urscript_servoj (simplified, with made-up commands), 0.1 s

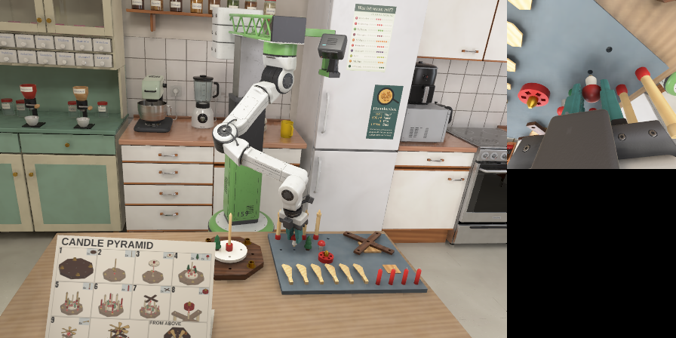R joints 63 59 -111 101 70 -75 101, 749 -44 73, -14 22 -97, -84 -54 0, 28. Torso joints 598. Base. Camera 1909 -623 834, -88 30 -36, 30 95 6
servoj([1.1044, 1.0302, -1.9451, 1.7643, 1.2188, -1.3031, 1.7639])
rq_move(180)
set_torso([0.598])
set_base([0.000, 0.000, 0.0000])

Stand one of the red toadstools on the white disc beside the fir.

servoj([1.1378, 1.1026, -1.9107, 1.8010, 1.2936, -1.3381, 1.7194])
rq_move(251)
set_base([0.000, 0.000, 0.0001])
